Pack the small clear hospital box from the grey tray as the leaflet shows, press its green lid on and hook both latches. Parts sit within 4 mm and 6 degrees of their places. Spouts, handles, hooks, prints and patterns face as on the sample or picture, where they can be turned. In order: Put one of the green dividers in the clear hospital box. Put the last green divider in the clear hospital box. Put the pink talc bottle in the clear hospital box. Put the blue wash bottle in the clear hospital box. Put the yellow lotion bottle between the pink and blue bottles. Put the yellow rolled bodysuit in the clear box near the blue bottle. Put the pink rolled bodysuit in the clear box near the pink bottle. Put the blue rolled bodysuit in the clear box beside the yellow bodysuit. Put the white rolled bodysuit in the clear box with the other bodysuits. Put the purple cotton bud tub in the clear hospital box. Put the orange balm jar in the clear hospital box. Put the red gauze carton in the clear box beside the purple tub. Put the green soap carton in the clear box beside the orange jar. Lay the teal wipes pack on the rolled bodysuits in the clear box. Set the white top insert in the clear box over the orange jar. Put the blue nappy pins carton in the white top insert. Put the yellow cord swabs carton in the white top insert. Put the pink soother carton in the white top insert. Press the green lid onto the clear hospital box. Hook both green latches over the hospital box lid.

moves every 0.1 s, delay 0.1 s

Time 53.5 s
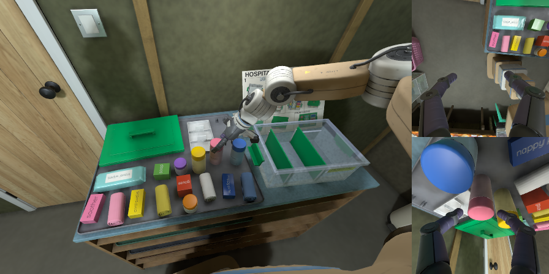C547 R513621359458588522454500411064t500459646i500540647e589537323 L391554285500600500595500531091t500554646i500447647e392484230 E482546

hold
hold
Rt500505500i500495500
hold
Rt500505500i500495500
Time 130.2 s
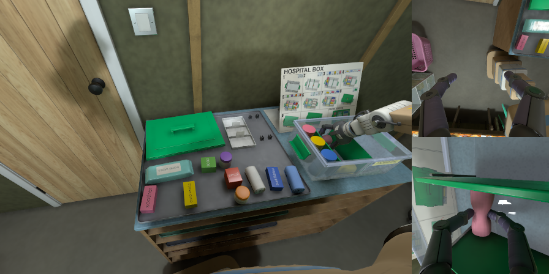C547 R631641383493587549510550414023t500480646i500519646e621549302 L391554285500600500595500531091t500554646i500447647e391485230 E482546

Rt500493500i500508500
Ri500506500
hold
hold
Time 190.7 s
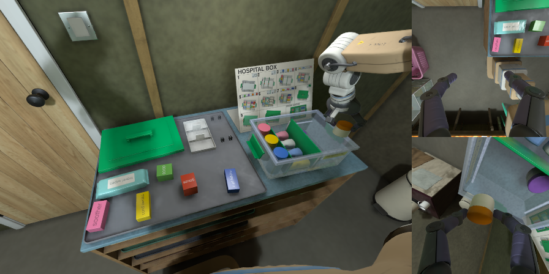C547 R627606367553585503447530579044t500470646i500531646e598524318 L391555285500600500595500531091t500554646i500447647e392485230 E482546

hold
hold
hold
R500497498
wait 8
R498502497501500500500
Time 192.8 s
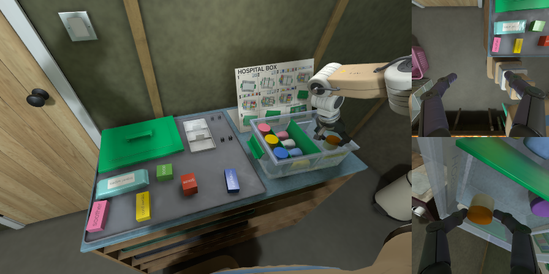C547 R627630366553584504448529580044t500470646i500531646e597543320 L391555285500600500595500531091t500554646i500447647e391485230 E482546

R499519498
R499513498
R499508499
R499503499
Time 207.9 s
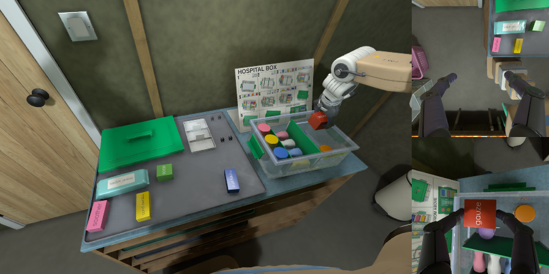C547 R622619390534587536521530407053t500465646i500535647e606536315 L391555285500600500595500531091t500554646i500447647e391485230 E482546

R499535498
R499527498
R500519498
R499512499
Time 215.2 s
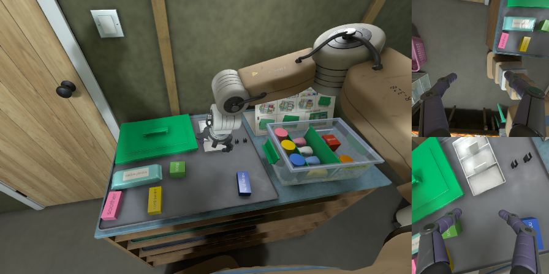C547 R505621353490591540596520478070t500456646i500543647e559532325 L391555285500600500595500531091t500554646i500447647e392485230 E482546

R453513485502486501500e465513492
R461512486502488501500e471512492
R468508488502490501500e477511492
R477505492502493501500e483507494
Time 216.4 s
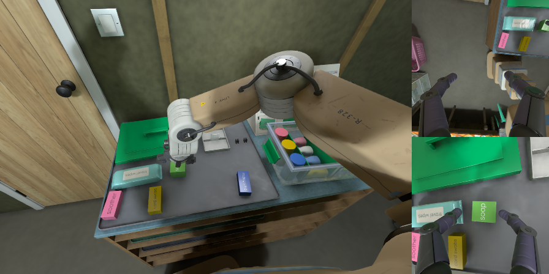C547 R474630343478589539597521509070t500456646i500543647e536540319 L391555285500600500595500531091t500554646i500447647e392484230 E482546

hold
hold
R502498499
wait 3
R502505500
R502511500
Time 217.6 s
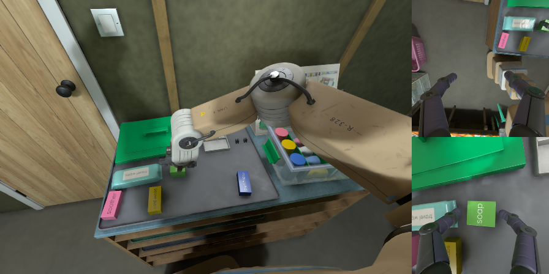C547 R474639344478589540597521508070t500456646i500543647e536546318 L391555285500600500595500531091t500554646i500447647e392484230 E482546

R501508499
R501503499
R501500499
hold
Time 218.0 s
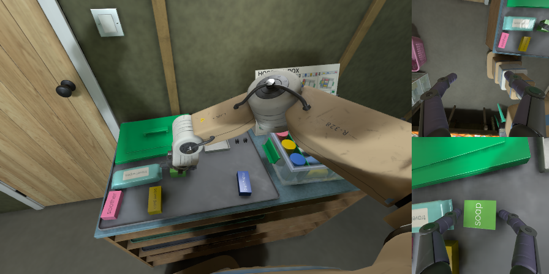C547 R474641344477589540597521508070t500456646i500543647e535547318 L391555285500600500595500531091t500554646i500447647e392484230 E482546

hold
Rt500505500i500495500
hold
Rt500505500
Rt500505500i500495500
Rt500505500i500495500
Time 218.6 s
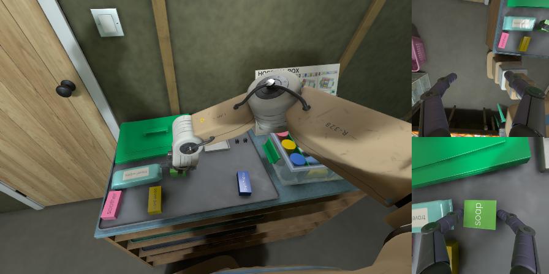C547 R474641344477589540597521508061t500461646i500539647e535548318 L391555285500600500595500531091t500554646i500447647e392484230 E482546

Rt500505500i500495500
Rt500501500i500498500
Rt500504499i500493499
Rt500507499i500488498
Rt500509498i500485497
hold
Rt500510498i500486497
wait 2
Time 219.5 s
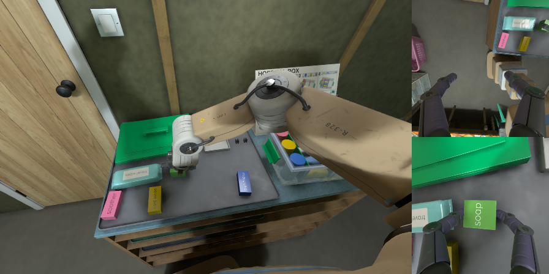C547 R474641344477589540597521508054t500464646i500536647e535548318 L391555285500600500595500531091t500554646i500447647e392484230 E482546

R502493499
R504487499499501501500
R510483500497506503500
R519480499495512506500
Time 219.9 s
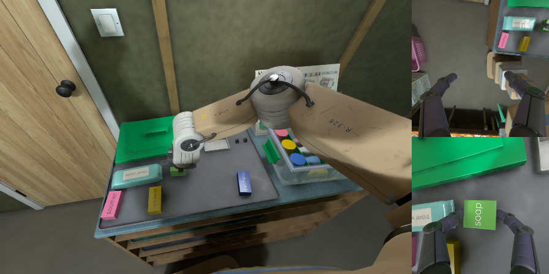C547 R476637344477589539597523504054t500464646i500536647e538545320 L392555285500600500595500531091t500554646i500447647e393484230 E482546

R531478499491519509500
R540478500488526512500
R549477500486532514500
R554477500484536514500
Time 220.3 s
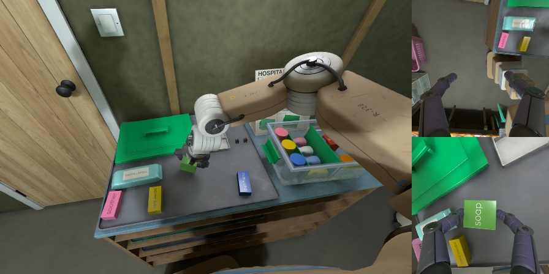C547 R492628344475591533586537464054t500464646i500536647e559541326 L392555285500600500595500531091t500554646i500447647e392484230 E482546

R555478500482537514500e562491501
R557477499481538513500
R556477499482538512500
R557477500481539511500
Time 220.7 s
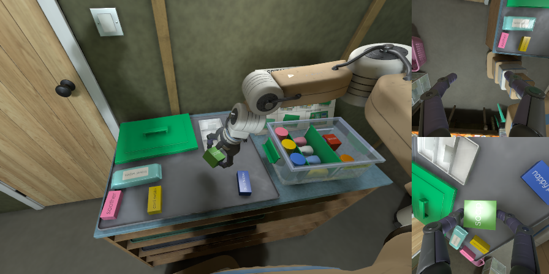C547 R516618344472593523543534416054t500465646i500536647e586537324 L391554285500600500595500531091t500554646i500447647e392484230 E482546

R556478500481539510500
R555478499481538509500
R555478499481538508500
R552479499481536506500
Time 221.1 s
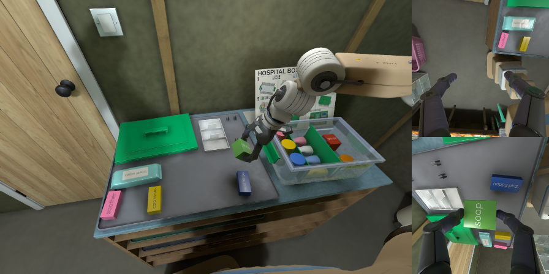C547 R540609344470594514486510402054t500465646i500536647e609535313 L391554285500600500595500531091t500554646i500447647e392484230 E482546

R546481499483533505500
R538483499486528503500
R531486499488522502500e512494488
R523489499491517502500e507492491
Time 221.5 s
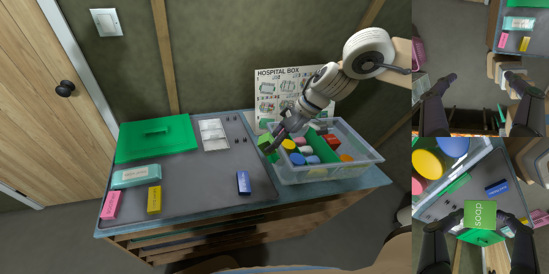C547 R557603344468595506446487417054t500465646i500536647e619534305 L391554285500600500595500531091t500554646i500447647e392484230 E482546

R515493499494511501500e504494495
R510495499496507500500e501495498
R505496499498504500500
R503497499499502500500
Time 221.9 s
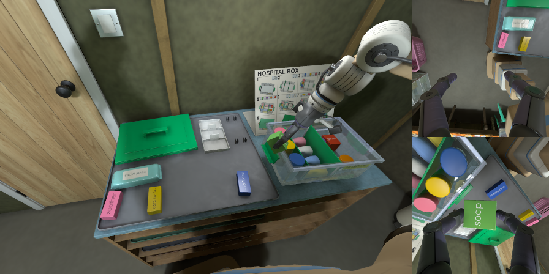C547 R562601344468595504437481425054t500465646i500536647e621532303 L391554285500600500595500531091t500554646i500447647e392484230 E482546

hold
hold
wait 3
R498498498
R497498498
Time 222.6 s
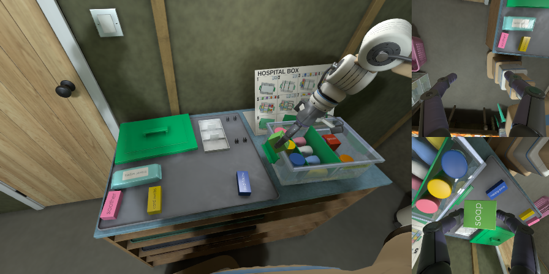C547 R562601344468595504436481426054t500465646i500536647e621532302 L391554285500600500595500531091t500554646i500447647e392484230 E482546

hold
hold
hold
B500498500
B499489500
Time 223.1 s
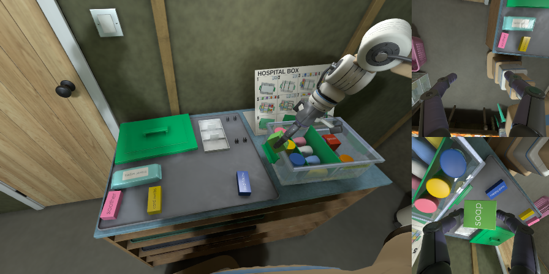C547 R562601344468595504436481426054t500465646i500536647e621532303 L391554285500600500595500531091t500554646i500447647e392485230 E482546

B497477500
B495465500
B493455500
B493451500
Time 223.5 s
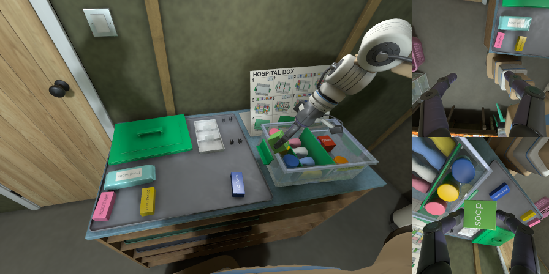C547 R563600344468595504436481426054t500465646i500536647e625532303 L392554285500600500595500531091t500554646i500447647e396484231 E482546

B493447500
B493448500
B494453500
B495461500
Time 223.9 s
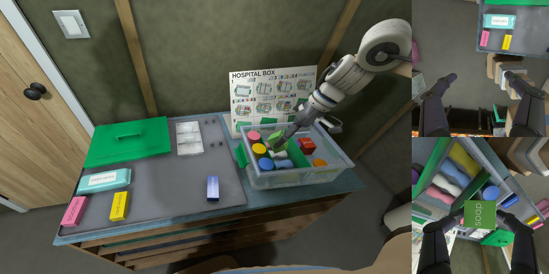C547 R562601344468595504436481426054t500465646i500536647e621532302 L391554285500600500595500531091t500554646i500447647e391485230 E482546

B496472500
B497484500
hold
hold
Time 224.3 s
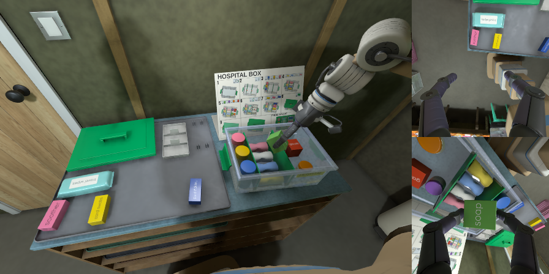C547 R561601343467594503436481426054t500465646i500536647e619532302 L390554285500600500595500531091t500554646i500447647e390485230 E482546

hold
hold
hold
hold
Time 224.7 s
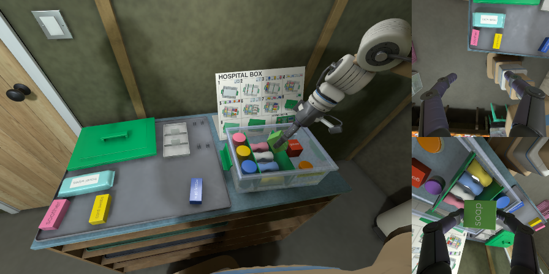C547 R562601344468595504436481426054t500465646i500536647e621532302 L391554285500600500595500531091t500554646i500447647e392484230 E482546

hold
hold
R501499499498504500500
R503499499495509501500
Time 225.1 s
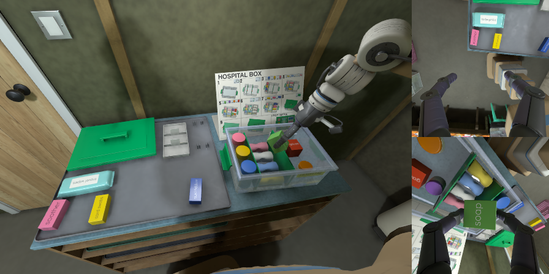C547 R562601344468595504436481426054t500465646i500536647e621532302 L391554285500600500595500531091t500554646i500447647e392484230 E482546

R506500499491517501500e499496501
R509501499487526501500e497492501
R511501499483532500500e496493503
R512502499481535500500e495494504
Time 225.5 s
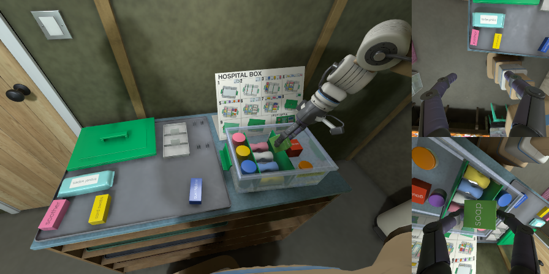C547 R564601344467594499420471447054t500465646i500536647e621530302 L391554285500600500595500531091t500554646i500447647e392484230 E482546

R513503500480537499500e494494505
R514503500480538497500e493495506
R513502499480537496500e491497508
R512502499480536496500e490498509
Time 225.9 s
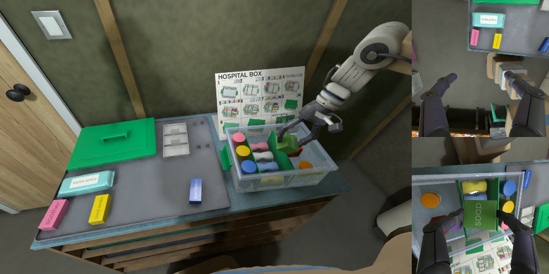C547 R570603344465593489406466507054t500465646i500536647e619528304 L391554285500600500595500531091t500554646i500447647e392485230 E482546

R513503499480536495500e488497510
R513503499480536493500e487498511
R513502500480535493500e486498512
R512502499480535492500e483496513
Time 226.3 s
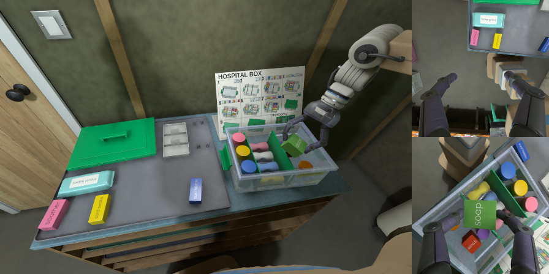C547 R577605344464591479429488569054t500465646i500536647e614527308 L391554285500600500595500531091t500554646i500447647e392484230 E482546

R512502499480533491500e482497514
R511502499482530491500e479499515
R509502499485524492500e482500513
R506500499489518494500e486501510
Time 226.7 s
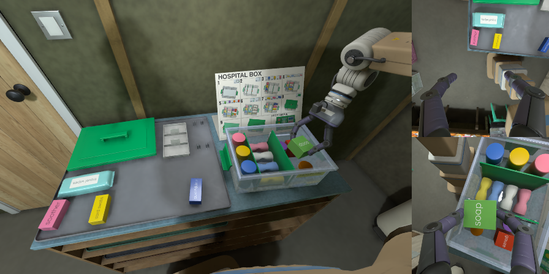C547 R582607344463588471465516592054t500465646i500536647e609526312 L391554285500600500595500531091t500554646i500447647e392484230 E482546

R504499499493512496500e490500507
R502499498496507497500
R501499498498504498500
R500499498499502499500
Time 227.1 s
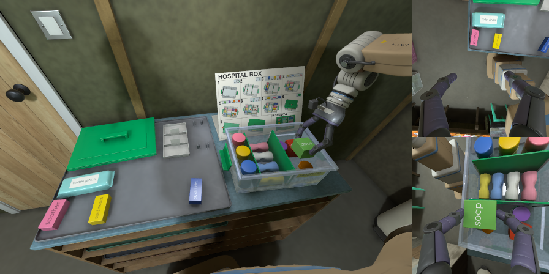C547 R584607344463587467487530595054t500465646i500536647e605526315 L391554285500600500595500531091t500554646i500447647e392484230 E482546

R500499498499501500500
hold
hold
hold
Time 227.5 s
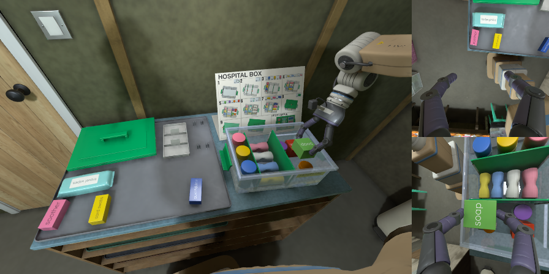C547 R584608344463587467488531594054t500465646i500536647e604527315 L391554285500600500595500531091t500554646i500447647e392484230 E482546

hold
R499497498
hold
R499498497
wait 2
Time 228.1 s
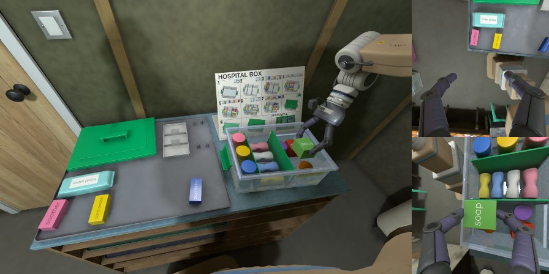C547 R584607344463587467488531594054t500465646i500536647e605527315 L391554285500600500595500531091t500554646i500447647e392484230 E482546

hold
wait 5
R499502497501501500500
R498508497502501499500
R499517498
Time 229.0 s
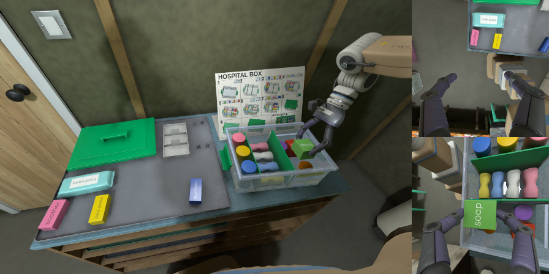C547 R584609344463587468489530595054t500465646i500536647e606527314 L391554285500600500595500531091t500554646i500447647e392484230 E482546

R499526498
R500535499
R500539499
R500538499
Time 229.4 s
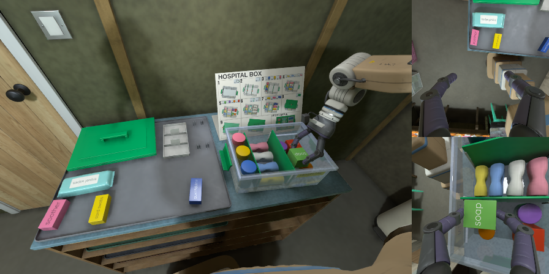C547 R584625344463587468489530595054t500465646i500536647e606537315 L391554285500600500595500531091t500554646i500447647e392484230 E482546

R500532498
R499524498
R500518498
R500513499
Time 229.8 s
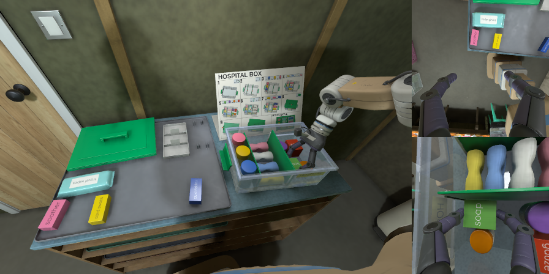C547 R584637343463587468489530595054t500465646i500536647e603545317 L391554285500600500595500531091t500554646i500447647e392484230 E482546

R499508499
R499504499
hold
R500499498
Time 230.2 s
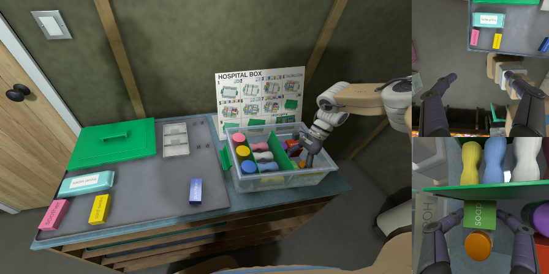C547 R584640344463587468489530595054t500465646i500536647e602547317 L391554285500600500595500531091t500554646i500447647e392484230 E482546

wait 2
R499498499
hold
Rt500507499i500489498
Rt500502500i500496500
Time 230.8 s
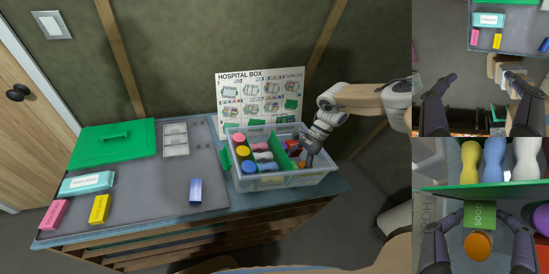C547 R584640344463588469489530595054t500464646i500536647e602547317 L391554285500600500595500531091t500554646i500447647e392484230 E482546

Rt500499500i500501500
Rt500497500i500503500
hold
hold
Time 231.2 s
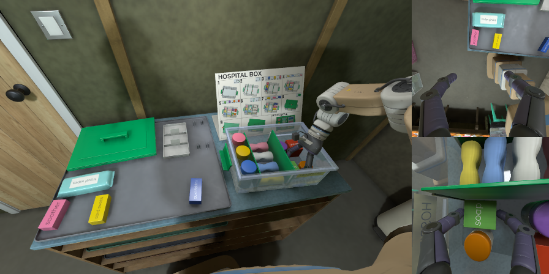C547 R584640344463588469489530595059t500462646i500538647e602547317 L391554285500600500595500531091t500554646i500447647e392484230 E482546

hold
R499493498
R499485498
R500474498
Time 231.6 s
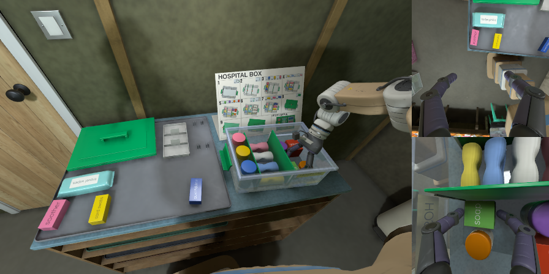C547 R584638344463588469489529595061t500461646i500539647e603545317 L391554285500600500595500531091t500554646i500447647e392484230 E482546

R500464498
R499459498t500499500
R497459498500498501500
R490463499503492502500
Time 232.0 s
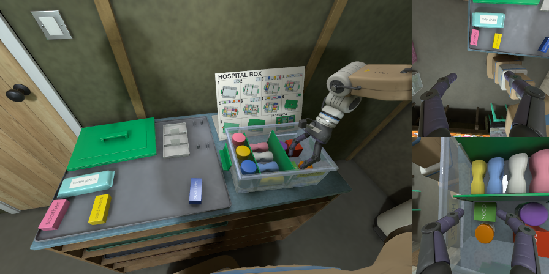C547 R584621344463588469488528595062t500461646i500539647e607535315 L391554285500600500595500531091t500554646i500447647e392484230 E482546

R482470499507485503500t500495500i500505500
R472476500511475504500
R464482501515467506500
R459487502516463506500
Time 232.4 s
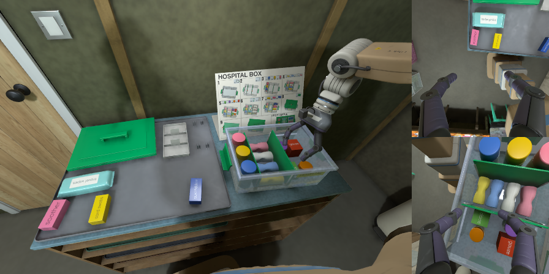C547 R575612345467590471460515591069t500456646i500543647e607530314 L391554285500600500595500531091t500554646i500447647e392484230 E482546

R458491502516462506500
R458493502515461506500
R459494502514462506500
R462494501513464505500
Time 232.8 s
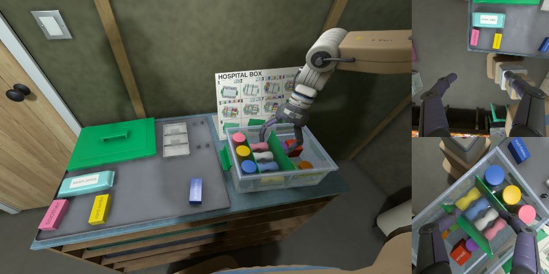C547 R555609346476594476412489547071t500456646i500544647e599524317 L391554285500600500595500531091t500554646i500447647e392484230 E482546

R467495501511469504500
R474496501509475503500
R481496500506481502500
R487497500504487501500
